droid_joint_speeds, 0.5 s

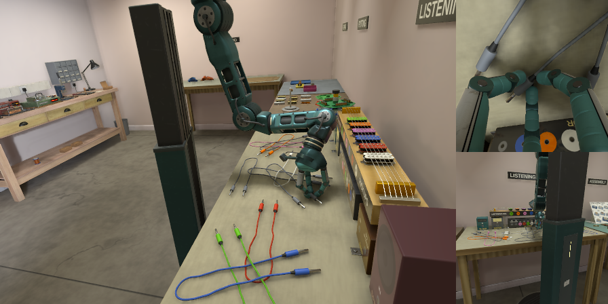R joints 24 10 86 -36 -114 -62, 353 -192 16, 5 -5 -100, 87 49 1, 16, tips 0 -18 153, 14 8 152, -13 8 153. Torso joints 811. Base. Camera 120 -963 505, -4 92 -38, 100 0 -10

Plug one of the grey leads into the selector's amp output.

[0.00, 0.00, 0.00, 0.00, 0.00, 0.00, 1.00, 0.000, 0.039, -0.019, -0.042, -0.023, -0.034, 0.049, -0.028, -0.032, 0.000, 0.000, 0.000, 0.000]
